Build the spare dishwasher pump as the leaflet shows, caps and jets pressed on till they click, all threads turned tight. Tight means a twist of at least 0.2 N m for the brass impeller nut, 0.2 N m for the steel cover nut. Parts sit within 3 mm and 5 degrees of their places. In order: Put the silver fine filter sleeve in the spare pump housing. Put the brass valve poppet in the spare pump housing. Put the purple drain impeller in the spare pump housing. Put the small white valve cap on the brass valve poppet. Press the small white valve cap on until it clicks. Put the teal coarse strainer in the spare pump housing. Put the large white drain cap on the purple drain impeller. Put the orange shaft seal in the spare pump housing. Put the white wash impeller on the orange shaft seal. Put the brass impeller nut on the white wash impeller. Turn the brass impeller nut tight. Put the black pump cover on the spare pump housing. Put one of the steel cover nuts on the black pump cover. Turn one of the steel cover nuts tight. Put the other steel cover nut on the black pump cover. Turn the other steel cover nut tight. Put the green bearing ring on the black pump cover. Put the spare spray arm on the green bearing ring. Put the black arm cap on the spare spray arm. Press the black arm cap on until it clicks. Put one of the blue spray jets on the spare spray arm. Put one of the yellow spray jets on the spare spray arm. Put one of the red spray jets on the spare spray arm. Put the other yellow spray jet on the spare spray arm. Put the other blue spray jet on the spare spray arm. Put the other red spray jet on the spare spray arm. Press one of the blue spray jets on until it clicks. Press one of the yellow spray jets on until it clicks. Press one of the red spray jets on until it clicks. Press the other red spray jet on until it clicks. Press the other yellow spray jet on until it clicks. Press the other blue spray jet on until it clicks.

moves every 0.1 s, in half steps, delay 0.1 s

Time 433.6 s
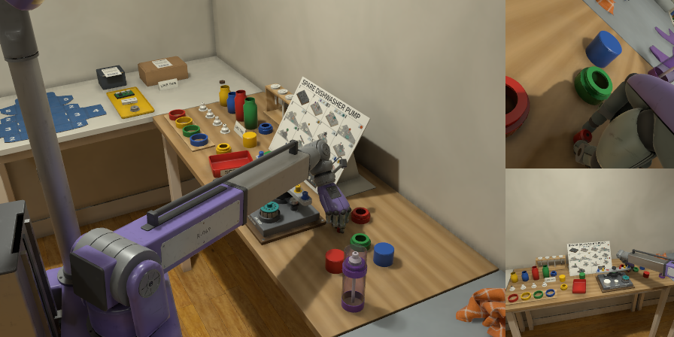C530 R551750588500600500542500409000t515537621i516562622m506533581r492530573l483531564e521696591

Rt501512496m500499496r500499496l501499496
R498486498m500499496r500499496
R498462498m500499496r500499496l500500497
R498432500500494500500m500499496r500499496
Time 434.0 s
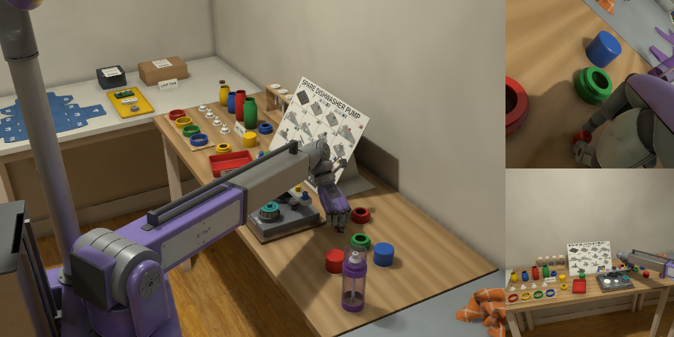C530 R551748588500600500542500409000t515537622i516562622m507532576r492529569l484530560e521693591

R497408504500484500500
R490392518500474500500m500500497r500500497l500501499
R480392537500468500500
R469402561500466500500
